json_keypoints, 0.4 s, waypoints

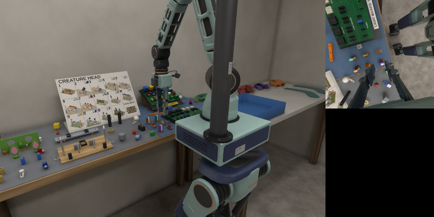R 339 56 116, 0 0 -100, -100 1 0, 36. Base. Camera -444 580 448, 79 -53 -33, -56 -82 -3
{"arm": {"points": [338.8, 56.7, 235.7, 366.8, 56.0, 115.7, 310.8, 56.7, 115.7]}, "base": [0.0, 0.0, 0.000]}

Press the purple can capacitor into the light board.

{"arm": {"points": [335.2, 76.9, 196.4, 362.8, 77.1, 76.3, 306.8, 78.0, 76.5]}, "base": [-0.1, 0.0, 0.000]}
